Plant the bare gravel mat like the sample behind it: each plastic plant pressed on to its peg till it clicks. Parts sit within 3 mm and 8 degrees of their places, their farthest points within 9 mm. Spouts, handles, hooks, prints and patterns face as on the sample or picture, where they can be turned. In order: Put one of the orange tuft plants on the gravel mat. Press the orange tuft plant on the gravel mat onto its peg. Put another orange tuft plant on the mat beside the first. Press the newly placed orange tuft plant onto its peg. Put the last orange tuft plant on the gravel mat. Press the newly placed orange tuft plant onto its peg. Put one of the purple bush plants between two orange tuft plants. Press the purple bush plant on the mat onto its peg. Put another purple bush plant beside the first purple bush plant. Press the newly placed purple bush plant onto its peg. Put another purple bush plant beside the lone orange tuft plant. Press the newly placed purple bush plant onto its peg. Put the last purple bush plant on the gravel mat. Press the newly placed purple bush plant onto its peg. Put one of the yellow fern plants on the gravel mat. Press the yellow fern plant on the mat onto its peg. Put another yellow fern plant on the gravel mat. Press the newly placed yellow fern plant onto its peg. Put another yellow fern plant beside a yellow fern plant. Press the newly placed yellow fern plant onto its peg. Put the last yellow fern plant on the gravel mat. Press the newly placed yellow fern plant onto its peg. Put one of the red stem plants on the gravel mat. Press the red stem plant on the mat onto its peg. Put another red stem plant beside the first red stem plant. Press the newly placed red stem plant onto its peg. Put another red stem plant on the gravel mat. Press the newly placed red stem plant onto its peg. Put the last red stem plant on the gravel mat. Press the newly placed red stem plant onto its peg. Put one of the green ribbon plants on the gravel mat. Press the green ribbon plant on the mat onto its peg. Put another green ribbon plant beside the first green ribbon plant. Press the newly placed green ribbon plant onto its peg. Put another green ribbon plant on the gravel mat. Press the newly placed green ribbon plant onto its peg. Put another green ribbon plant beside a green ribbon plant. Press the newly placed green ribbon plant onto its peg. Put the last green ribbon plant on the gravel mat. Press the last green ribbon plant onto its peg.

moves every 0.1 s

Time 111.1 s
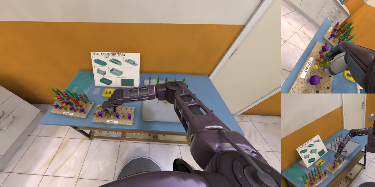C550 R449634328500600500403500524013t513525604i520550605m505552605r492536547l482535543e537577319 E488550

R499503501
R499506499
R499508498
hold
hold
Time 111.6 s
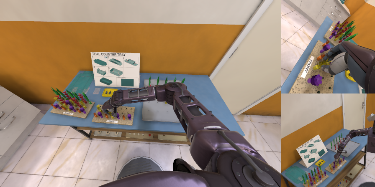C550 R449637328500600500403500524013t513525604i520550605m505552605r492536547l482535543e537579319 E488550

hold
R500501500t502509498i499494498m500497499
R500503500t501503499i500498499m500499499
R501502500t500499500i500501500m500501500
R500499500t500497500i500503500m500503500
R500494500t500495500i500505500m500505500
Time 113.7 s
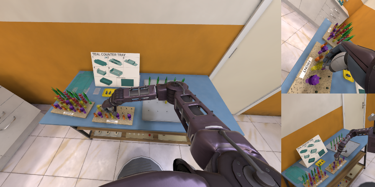C549 R449634329498600501403498524000t512531604i519542603m505544603r491534556l482533550e538578320 E488550

Ri502507503m501505503r501500500
hold
Ri502509504m501506503
R502510499m501507504
R502503499i502511504
R502496499t500486500i502525503m501521503
R503489500t500487500i502527501m500523501
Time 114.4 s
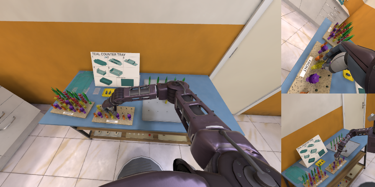C550 R450632328500600500403500524017t513526605i521557607m506555607r492534556l482533550e538577319 E488550

R512483504i500517500m500522500
R527479508500501500500t500496500i499500499m499503499e527483503
R541480513i499492499m499494499e540480501
R551483516500501500500m500491499
R555488518500501500500
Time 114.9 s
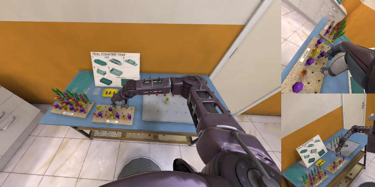C550 R467624333500600500403500526029t513519604i520560605m505561605r492534556l482533550e553570320 E488550

R557490519
R557493519500502499500m500499500
R557495519
R556497518
R558498519500501500500e539489479
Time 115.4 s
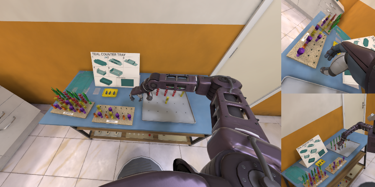C550 R495621343500600500404500528028t513519605i520560605m506559605r492534556l482533550e575565312 E488550

R558500519500502500500
R557501519
R557503519500501499500
R557504519500501499500
R557505519500502499500
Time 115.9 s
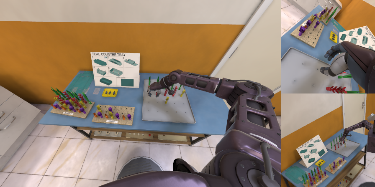C550 R523622352500600500405500530028t513519605i520560605m506559605r492534556l482533550e589563301 E488550

R557507518
R552510517500501500500
R547512516500501500500
R538514513
R529515510e499504500
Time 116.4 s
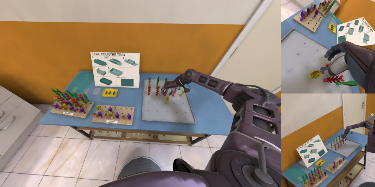C550 R547628360499600500405499532028t513519605i520560605m506559605r492534556l482533550e594566296 E488550

R519515506
R510513503501501499500
R503510500
hold
R499501499
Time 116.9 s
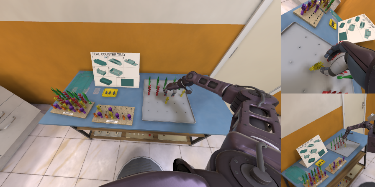C550 R551633361500600500406500533028t513519605i520560605m506559605r492534556l482533550e593567297 E488550

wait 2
R500507499
R500515499
R499519499
R499516499t500505500i500496500m500495500
R499512499
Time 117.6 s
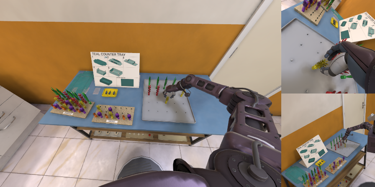C550 R551639361500600500406500533027t513520605i520559605m506559605r492534556l482533550e591570297 E488550

R499507499t500505500i500496500m500495500
Rt500504500i500495500m500495500
Rt500504500m500496500
Rt500499500i500495500m500499500
R500498499t500505499i500499500m500498499
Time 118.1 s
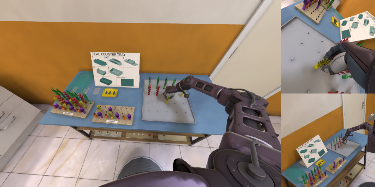C550 R551641361500600500406500533016t513524605i520553605m506553606r492534556l482533550e591571297 E488550

R499492499t501510497i499498499m499496498r500500498l500500498
R497484499t501511497l501500498
R489478496t501511497i499496498m500495498r500500497
R477476493t500509497l501501498
R463477490t500509498r499500498
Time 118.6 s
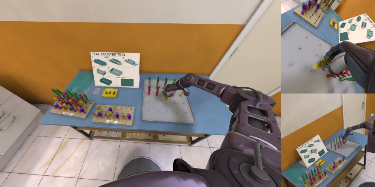C550 R547634360500600500406500533014t513526604i520553605m505553605r492534553l483533548e593568297 E488550

R451479488r499500498l500500498e496490507
R444483486e491490512
R442487485t501511497i499495499m499494498r500500498l500500498e487492515
R442490484r500500498
R441492484t501512497m499493498l500500498
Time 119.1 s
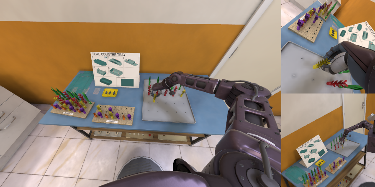C550 R522626354500600500406500533014t512526604i520553605m505552605r492534550l482534545e588564303 E488550

R441494484r500501498l500501498
R441495485t501512496
R442497485i499494498r500501498e467500522
R440498484
R441500484
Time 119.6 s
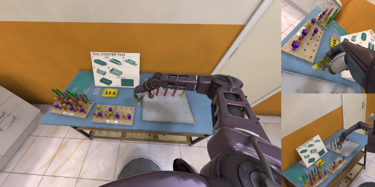C550 R493624347500600500406500533013t513526604i520553605m505552606r492535548l482535543e573565313 E488550

R441501484t501509498i500495499m500495498r500501499l500501499
R442503485i500496499
R444506485
R449509486e456509509
R455511487
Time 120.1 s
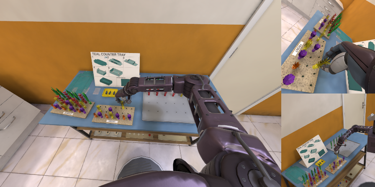C550 R466627341500600500406500533014t513526605i520553605m505552606r492536547l482535542e552569320 E488550

R466514490t501511497i499495499
R476516493t501509497i499496499
R487515496
R494512498
R498507498
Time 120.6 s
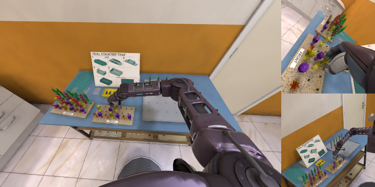C550 R456634338500600500406500533014t513526604i520553605m505552606r492536547l482535542e542574320 E488550

hold
hold
hold
R500501500
R499502501
R499506500
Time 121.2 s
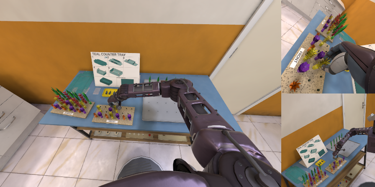C550 R455635338500600500406500533014t513526604i520553605m505552605r492536547l482535542e542575320 E488550

R499508499
R500507499
hold
hold
hold
R499501499t500505499i500498499m500497499
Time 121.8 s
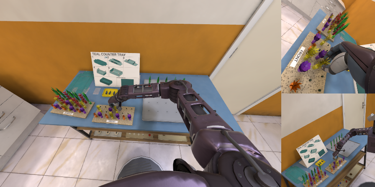C550 R455637338500600500406500533014t513526604i520553605m505552606r492536547l482535542e541576320 E488550

R499501498t500501500i500499500m500499500
Rt500498500i500502500m500502500
R500498498t500496500i500505500m500505500
R500494498t500494500i500507500m500508500r500500501l500500501
R500489499t500505500i500495500m501495500r500498509l501497508
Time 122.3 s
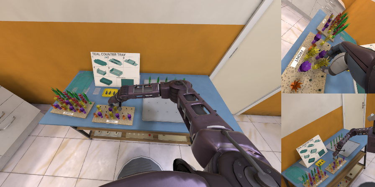C550 R456636338500600500406500533024t512521605i520558605m505558606r492536547l481535543e541576319 E488550

R500485498t500506500i500495500m500494500
R500484497m500494499
R500488497t500506500i500494500m500494499
Rt500502499i500499499m500498499
Rt501507498i499496499m500496499r500500499l500501499
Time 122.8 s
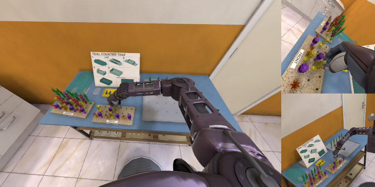C550 R456631337500600500406500533007t513530604i520549605m505549605r492534556l482532550e543573320 E488550

Rt500502499m500499499r500500499l500501500
R499502499t501506498i499496499m500497499l500500499
R499504499t501509497i499494499m500496498r500500497l500500498
R499507499t501510496m500496498
R500509499t499496502i501501501m500501501r500500501l500500501
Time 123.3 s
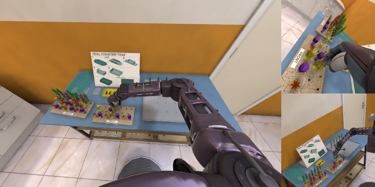C550 R456633338500600500406500533000t513538602i519545604m505545603r492534553l482533548e542574320 E488550

R500512499t500496501i500502500m500501501r500500502l500500501
R500514499t500497501r500501500l501500500
R500514499t500502500i500501501m500499500l500500498
Rt501504499i500501501m500499500r500500498
Rr500500498l500500498
Rr500500498
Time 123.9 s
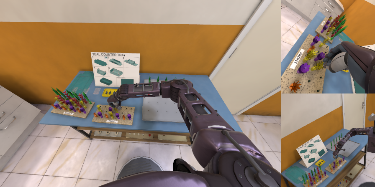C549 R455634338499600501406498533000t512533603i519544603m505544603r492534552l482533547e542576321 E488550

Rl500501499
R502510499
R502503499e501497501
R503495500t501503499i501502501m500501501e503490503
R504487500t500495501i501507502m500507502r500500502l500500501e505489503
R511478503500502500500t500487502i501512502m500513502r500500503e513488502
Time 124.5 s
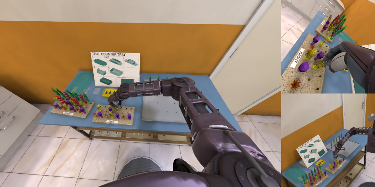C550 R456631338500600500406500533000t513535603i519546604m505546604r492534551l482534546e543573320 E488550

R523473506500504500500t500484502i501513501m500514501e524484501
R536473511500506500500i500509500l500500501
R546478514500508500500r500500502l500500501
R552483516500509500500l500500501
R554486516500509500500l501499502
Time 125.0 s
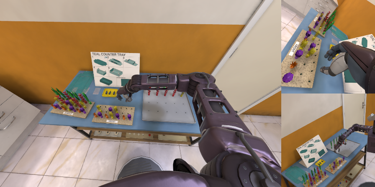C550 R474621343500600500410499543027t513519605i520559605m505560605r492534555l482534548e560566319 E488550

R555489516500509499500l501499502
R555491516499510499500e541487483
R556493518500510500500
R555495518500510500500
R556496517500510500500
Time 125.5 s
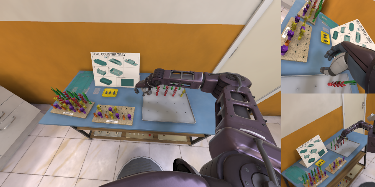C550 R501616352499600500418499557028t513519605i520559605m505560605r492534556l482533550e580561310 E488550

R556497517500510499500
R556498517500510499500
R556499518500509499500
R556500517500509500500
R556500517500510500500e518493482
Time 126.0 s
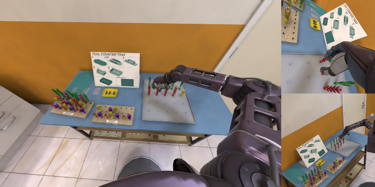C550 R529616361500600500428500569028t513519605i520559605m505560605r492534556l482533550e593559299 E488550

R556501517500510500500
R556502518500510499500
R556504518500510499500
R556505518500510499500
R555506517500510500500
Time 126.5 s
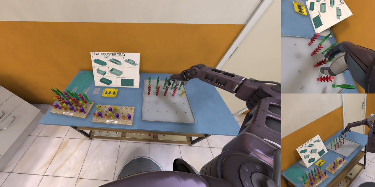C550 R557617369500600500441500581028t513519605i520559605m505560605r492534556l482533550e598558293 E488550

R555508516500510500500
R552509516501509500500
R548511515501508499500
R539514512501507499500
R530515509500506499500
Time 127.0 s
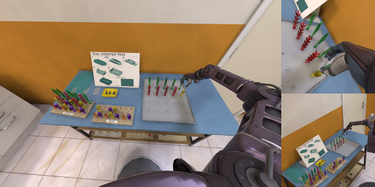C550 R581622377499600500453500588028t513519605i520559605m505560605r492534556l482533550e597562293 E488550

R520518506500504499500
R510520503
R503520501
R500516500
R499510499e496503503
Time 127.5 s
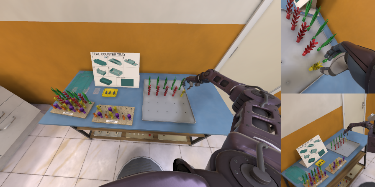C550 R587631379500600500456500590028t513519605i520559605m505560605r492534556l482533550e593567296 E488550

hold
hold
hold
hold
R498507499
R498514498
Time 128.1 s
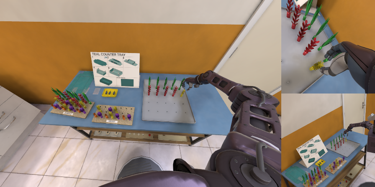C550 R587633379500600500456500590028t513519605i520559605m505560605r492534556l482533550e593568296 E488550

R498519498
R499516499t500506500i500495500m500495500
R499511499
R499507499t500506500m500495500
Rt500505500i500495500m500495500
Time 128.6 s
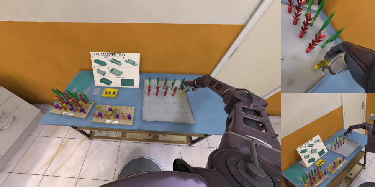C550 R587641378500600500456500590018t513524605i520555605m505555605r492534556l482533550e590572298 E488550

Rt500502499i500499500m500499500
Rt500507498i500497499m500497499r500500499l500500499
R499498499t501512496i499496498m500496498r500500497l500500498
R499490499t501513496i499494498m500494497
R499480499l501500498
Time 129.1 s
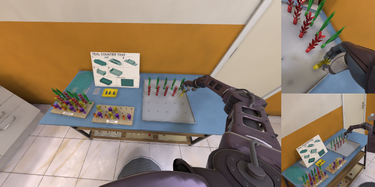C550 R587640378500600500456500590014t513527604i520553605m505553605r492534553l482533548e591572297 E488550

R499465499m500494498r500500498l501500498
R498454498r500500498
R496445497r500500498l500500498
R492444496e513473491
R483449493500498500500r500500498l500500498e511475491
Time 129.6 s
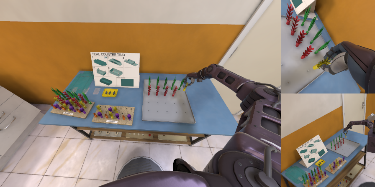C550 R586619378500600500456500590013t513527604i520553605m505553605r492534551l483533546e597561293 E488550

R472456489500497500500
R460467484500495500500
R451474480500494501500r500501498l500501499
R447484478500494501500
R444490478499494500500
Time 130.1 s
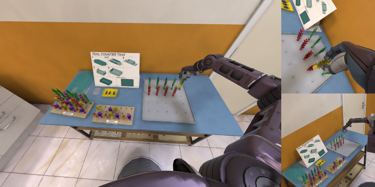C550 R567603371500600500449500586013t513527604i520553605m505553605r492535548l482534544e601554289 E488550

R444497478499494500500
R442501478500493500500r499501499l500501499
R443505477500493501500
R444507477500493501500e490499514
R444509478500494501500e487502516
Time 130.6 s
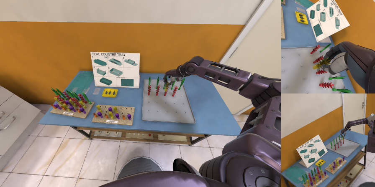C550 R540604360500600500440500580013t513527604i520553605m505553605r491536547l482535543e598554293 E488550

R444511478500494500500e484505519
R445514478499494500500e481508521
R446515478500494500500e477508523
R446516478500494500500e475511523
R446518478500494500500e473512523
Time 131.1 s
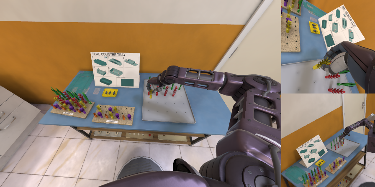C550 R514610350500600500433500574013t513527604i520553605m505553605r491536547l482535543e589557303 E488550

R446520478500494501500
R448521479500494500500
R449523480500494500500
R451525481500494500500
R456525482500495500500
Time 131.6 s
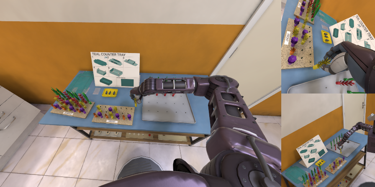C550 R488622341500600500426500567013t513527604i520553605m505553605r491536547l482535543e571567314 E488550

R464524485500496500500
R472523488500497501500e476517505
R481521491e482512503
R489516494501499500500e489509501
R495512497
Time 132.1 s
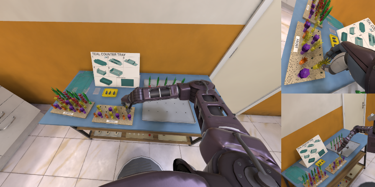C550 R476632336500600500423500563013t513527604i520553605m505553605r491536547l482535543e560574316 E488550

R498507499
hold
hold
hold
R500500499t500511497m499493497
R500502499
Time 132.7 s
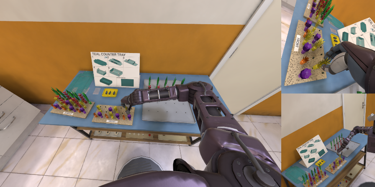C550 R476634336500600500423500563013t513527604i520553605m505553605r491536547l482535543e560576316 E488550

R499506499
R499508499
R499506499
hold
hold
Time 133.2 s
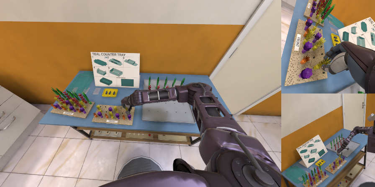C549 R476636336500600501423500563013t513527604i520553605m504552604r491536547l482535543e560577316 E488550

R500501499
R500498499
R499496499
R499495500
R499495500
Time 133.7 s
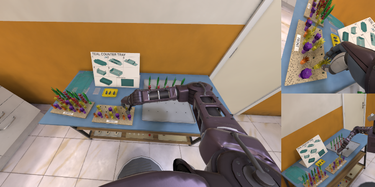C550 R476635336500600500423500563013t513527604i520553605m504552604r491536547l482535543e560576316 E488550

hold
R499498499
hold
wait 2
R500501497
R500503496
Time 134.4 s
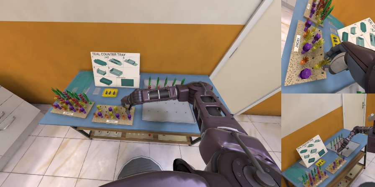C550 R476634336500600500423500563013t513527604i520553605m504552604r491536547l482535543e560576316 E488550

R500506496
R499508498
R499507499
hold
hold
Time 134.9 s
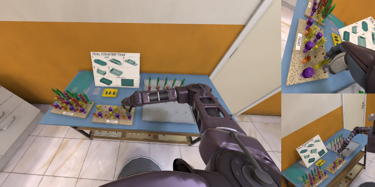C550 R476637335500600500423500563013t513527604i520553605m504552604r491536547l482535543e560578315 E488550

hold
R499501500t500509498i500496499m501496499
R499502501t500503499i500499499m500499499
R499501501t500499500i500501500m500501500
R499498501t500497500i500503500m499503500
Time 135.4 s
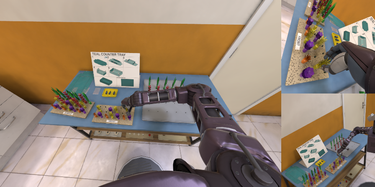C550 R476638336500600500423500563016t513525604i520554605m505554605r491536547l482535543e560578315 E488550

R499493500t500495500i500505500m500505500
R499489500t500502499i500501500m501500500r500498508l500498507
R500485498t500509498i499497500m501496499r500498507
R500484497t501515496i499493499m500493498r500499504l500499503
R500488498t500503501i500497501m500496501r500500503l500500502
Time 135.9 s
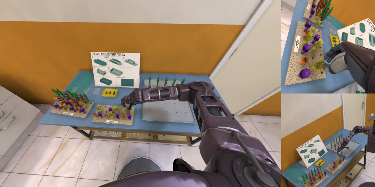C550 R476632335500600500423500563006t513533602i519552604m505552604r491534553l482533548e560575316 E488550

R499493498t500499502i501497501m500498502
R499498499t499497503i501498501m500498502l501500502
R499500499t500501501i500495500m500496500
R499502499t500505498i499496499m500496498
R499504499t500502500i500498500m500499500
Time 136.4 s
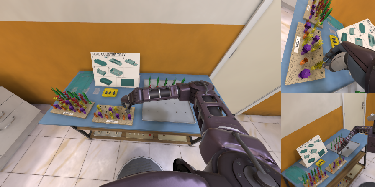C550 R476631335500600500423500563002t513533604i520547605m505547605r491534556l482533550e560575316 E488550

R499507499i500499500m500499500
R500510499t500498501
R500512499t500499500
R500514499
R500513499
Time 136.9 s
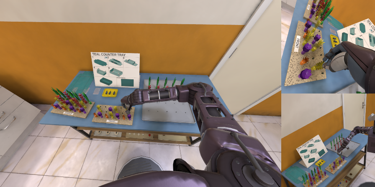C549 R475634336499600501422499563002t512531605i520547605m505545603r491534556l482533550e560577317 E488550

Rm501503503
R500513499
Rm501504504
hold
Rm501505504
R502507498m501505505
R502500498t501495500i500504500m501510505e502495501
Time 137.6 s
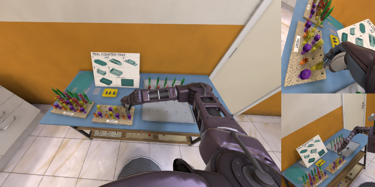C549 R475634336500600501422499563001t513532604i520547605m505545604r491534556l482533550e560577317 E488550

R502493500t501485500i500512500m501521504
R503486502499500500500t500486500i500512500m501523502
R508477510t500491500m499517500
R516472520t499497500m499500498
R526473530m499494498
